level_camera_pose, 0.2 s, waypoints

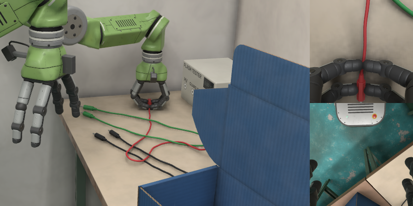R -177 383 879, 0 100 0, 33 0 94, 126, tips 18 -74 147, 18 74 147, -18 74 147, -18 -74 147. L 14 571 1458, 0 100 1, -100 0 -6, 0, tips 18 8 131, 18 -6 131, -18 -11 129, -18 11 129. Base. Camera 571, 2 36 93, 100 -5 0
R456596470500600500533500594126t500500500i500500500m500500500r500500500 L503643614500600501400500494000t500500500i500500500m500500500r500500500 B500500500

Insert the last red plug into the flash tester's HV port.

L503636614500600501400500494000t500480484i500529473m500527480r500474480 B500501500
